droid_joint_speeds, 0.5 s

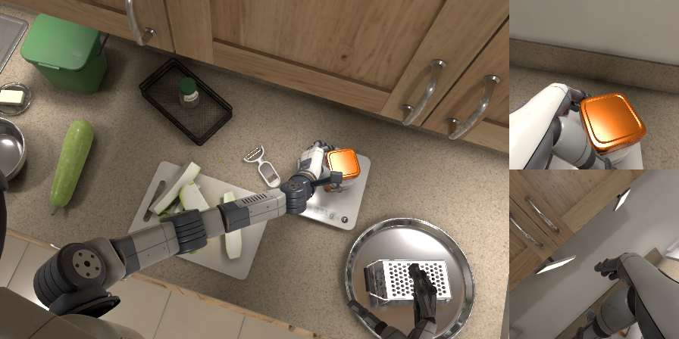R joints 29 26 -8 107 -98 53 -135, 498 -48 457, -1 99 -14, 99 3 13, 96, tips 15 -12 123, 21 106 124, 4 106 125, -13 107 122, -28 104 102. L joints 39 10 -21 40 154 40 -61, 659 261 100, 63 -21 -75, -32 -95 0, 96, tips 15 10 123, 21 -103 125, 4 -104 125, -13 -104 122, -27 -99 105. Torso joints 818. Camera 231 -29 1281, 19 30 -93, 89 -46 4

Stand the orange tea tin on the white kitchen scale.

[-0.01, 0.00, 0.00, 0.00, 0.00, 0.00, -0.01, 0.00, 0.000, 0.000, 0.000, 0.000, 0.000, 0.000, 0.000, 0.000, 0.000, 0.000, 0.000, 0.000, 0.000, 0.000, 0.000, -0.44, 0.10, 0.32, 1.02, 0.22, 0.46, -0.53, 0.00, 0.000, 0.000, 0.000, 0.000, 0.000, 0.000, 0.000, 0.000, 0.000, 0.000, 0.000, 0.000, 0.000, 0.000, 0.000, 0.002]
